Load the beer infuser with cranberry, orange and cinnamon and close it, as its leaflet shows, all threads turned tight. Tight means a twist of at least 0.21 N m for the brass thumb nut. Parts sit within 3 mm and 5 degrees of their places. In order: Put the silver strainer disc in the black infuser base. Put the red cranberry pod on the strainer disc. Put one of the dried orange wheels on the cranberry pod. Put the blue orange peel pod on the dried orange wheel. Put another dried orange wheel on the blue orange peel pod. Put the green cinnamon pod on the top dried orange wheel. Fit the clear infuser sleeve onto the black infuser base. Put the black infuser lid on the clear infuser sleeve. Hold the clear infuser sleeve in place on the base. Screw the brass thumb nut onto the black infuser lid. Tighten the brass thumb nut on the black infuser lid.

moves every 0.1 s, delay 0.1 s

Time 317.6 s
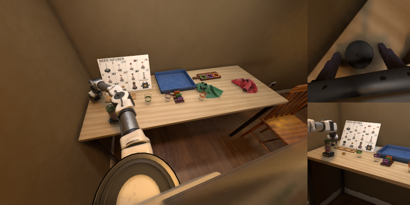C550 R377666409454586523546500589082e466595333

R500501500
hold
hold
hold
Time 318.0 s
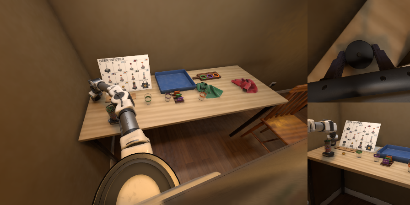C550 R377666409454586523546500589059e466595333

hold
R500500500500500500496
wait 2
R501488500
R502476499500499500500
R509465493500496500500
R517461486500493500500
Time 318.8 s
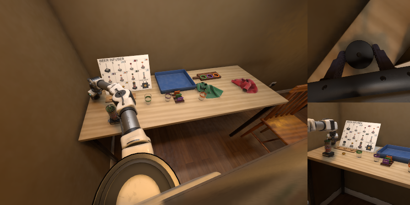C550 R378660408454586523545500589059e472590336

R527462480500488500500
R532467475500484500500
R533472474499482500500
R533476474499482500500
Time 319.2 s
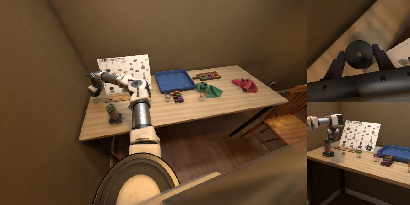C550 R388646401451586517530499595059e489582340

R532479474499481500500
R531480475500481500500
R531482475500481500500
R531484475499481500500
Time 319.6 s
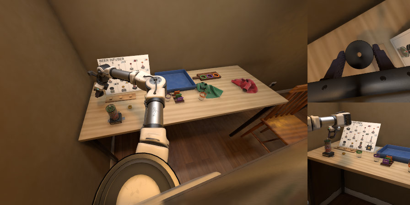C550 R404635388449586501500499600059e511578340

R532484475499481500500
R533484475499481500500
R534483474499481500500
R536483472500481500500
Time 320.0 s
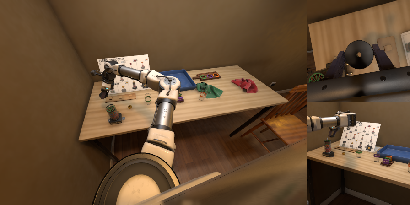C550 R418628378451586486473500596059e524578337

R538483470500482500500
R538483470499484500500
R535487474499488500500
R529492478499492500500
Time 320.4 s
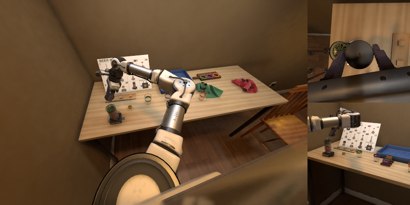C550 R432622366455586476452499588059e534576333

R520498485e520498489
R512503491
R505503496500499500500
hold
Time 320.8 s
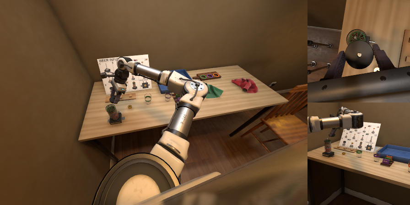C550 R442620359457586472446500584059e543576328

R500500500
hold
R499500499
R491500494
R483501488
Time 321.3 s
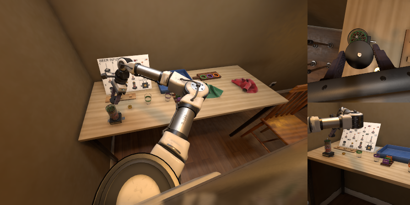C550 R441621359457586472446500584059e543576328

R480501487
R482501488
R488503492
R494505497
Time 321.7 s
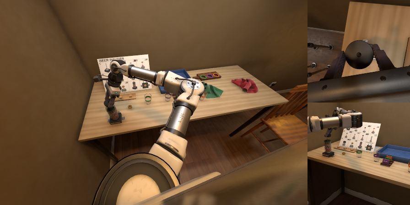C550 R434621353457586472446500584059e540575330

R498507499
R500508499
R500511500
R500514500
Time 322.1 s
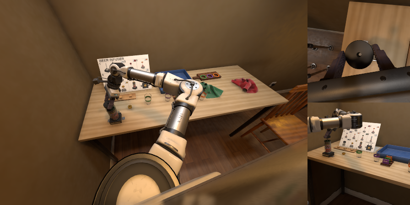C550 R433625353457586472446500584059e539577331

R500514500
R500511500
R500508500
R500506500
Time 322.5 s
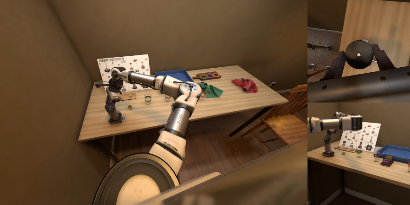C550 R433631353457586472446500584059e539580331

hold
hold
R500501500500500500517
hold
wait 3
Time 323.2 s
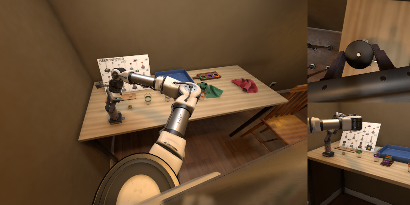C550 R433631353457586472446500584065e539580331

hold
R500498500500500500478
R501489500
R503481503501500498500
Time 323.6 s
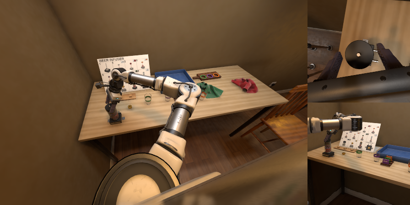C550 R433630353457586472446500584076e539579331

R512484516504500494500
R522494529507500490500
R528509536508500487500
R528522537509500486500
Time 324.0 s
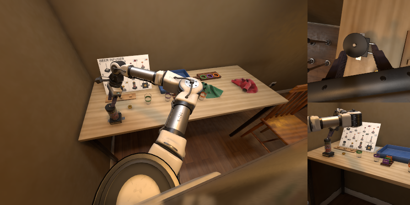C550 R438625360464591477446500584054e538573331

R527530535510500485500
R525534532510500485500
R521538528510500486500
R517542523509500487500
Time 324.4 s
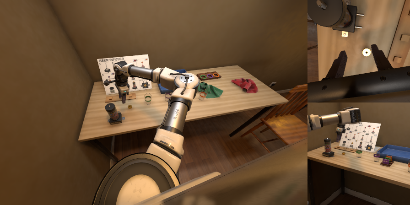C550 R451639376488599492445500584054e532570333

R512540515506500491500
R507535508504500495500
R503526504502500497500
R500517501
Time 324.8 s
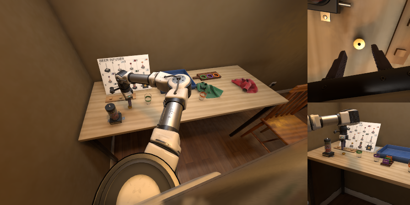C550 R456656382499600500445500584054e528575335

R499509500
hold
hold
hold
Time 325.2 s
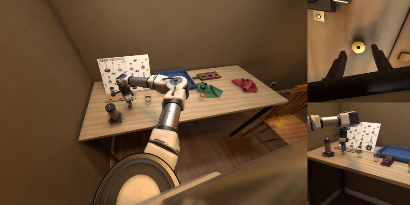C550 R455659382500600500445500584054e528576335

R500509500
R500519500
R500520499
R500515499
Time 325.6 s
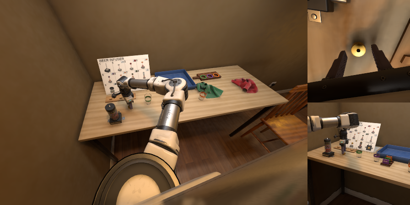C550 R455664382500600500445500584054e527578336

R500507500
R500502500
hold
R500501500500500500474
hold
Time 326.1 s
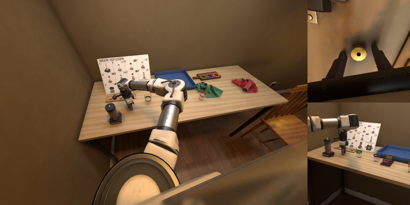C550 R455667382500600500445500584054e527580336

hold
hold
hold
hold
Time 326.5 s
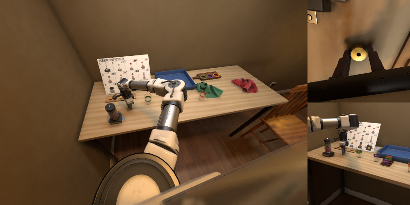C550 R455667382500600500445500584031e527580336

hold
hold
R500500500500501500495
hold
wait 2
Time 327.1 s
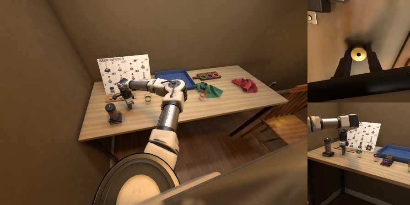C550 R455667382500600500446500584031e527580336

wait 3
R500489499
R499476499500499500500
R496463496501496500500
R493455491500492500500
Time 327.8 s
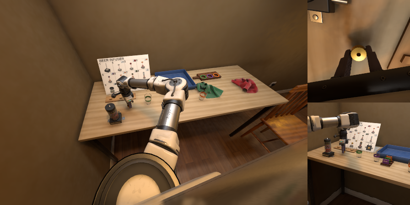C550 R454658381500600500444500583031e528575335

R489454486500487500500
R485457482500484500500
R483462479500482500500
R482465478499482500500
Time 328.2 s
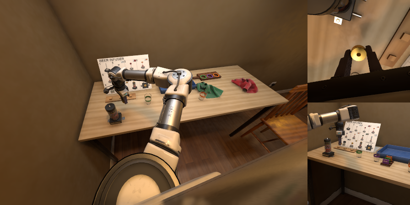C550 R449639374500600501427499568031e528565334

R481465476499482500500
R480466475500483500500
R481471476500488500500
R483477479500492500500
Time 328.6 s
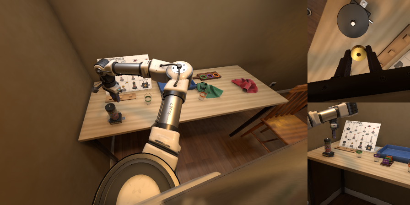C550 R440625363500600501413499549031e525558334

R487489485
R492499491
R497503496
R499501499
